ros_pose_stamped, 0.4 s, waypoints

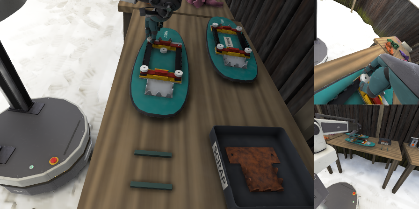R 648 114 918, 0 -1 -100, -42 91 -1, 20, tips 15 28 122, 24 63 123, 6 64 123, -8 29 71, -16 31 61. Base. Camera 705 -640 1338, 1 68 -73, 99 10 10
pose: {position: {x: 0.6480, y: 0.1140, z: 0.9185}, orientation: {x: -0.214, y: 0.977, z: -0.004, w: 0.000}}
gripper: {position: 0.0201}
thumb: {thumb_x: 0.0151, thumb_y: 0.0284, thumb_z: 0.1215}
index: {index_x: 0.0241, index_y: 0.0627, index_z: 0.1229}
middle: {middle_x: 0.0063, middle_y: 0.0642, middle_z: 0.1226}
ring: {ring_x: -0.0085, ring_y: 0.0292, ring_z: 0.0712}
little: {little_x: -0.0165, little_y: 0.0305, little_z: 0.0614}
base: {forward: 0.0000, left: 0.0000, turn_left: 0.000}

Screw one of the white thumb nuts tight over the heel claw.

pose: {position: {x: 0.6481, y: 0.1153, z: 0.9188}, orientation: {x: 0.242, y: 0.970, z: -0.002, w: 0.001}}
gripper: {position: 0.0051}
thumb: {thumb_x: 0.0166, thumb_y: 0.0423, thumb_z: 0.1176}
index: {index_x: 0.0231, index_y: 0.0567, index_z: 0.1219}
middle: {middle_x: 0.0063, middle_y: 0.0572, middle_z: 0.1206}
ring: {ring_x: -0.0084, ring_y: 0.0286, ring_z: 0.0649}
little: {little_x: -0.0162, little_y: 0.0309, little_z: 0.0569}
base: {forward: 0.0002, left: 0.0000, turn_left: 0.000}
